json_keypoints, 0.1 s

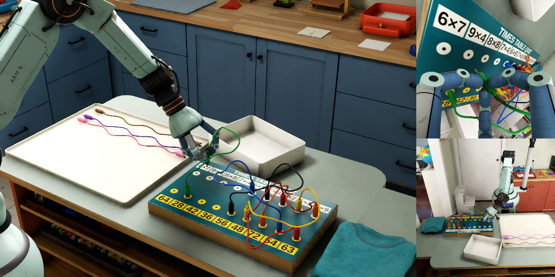R 469 -261 904, 5 -59 -80, -1 -81 59, 11, tips 0 -13 131, 12 6 130, -12 6 130. Base. Camera -552 -984 1669, 71 50 -49, 57 -82 -2
{"arm": {"points": [462.7, -189.6, 1001.1, 469.0, -248.1, 895.4, 468.8, -273.0, 913.6], "thumb": [0.0, -12.7, 130.6], "index": [12.2, 6.2, 130.3], "middle": [-12.4, 6.2, 130.3]}, "base": [0.0, 0.0, 0.000]}

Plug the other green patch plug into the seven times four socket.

{"arm": {"points": [464.3, -224.6, 982.7, 468.8, -295.6, 885.5, 469.2, -310.7, 898.6], "thumb": [0.0, -12.9, 131.0], "index": [0.2, 5.2, 122.3], "middle": [0.6, 4.2, 121.3]}, "base": [-0.1, -0.2, 0.000]}
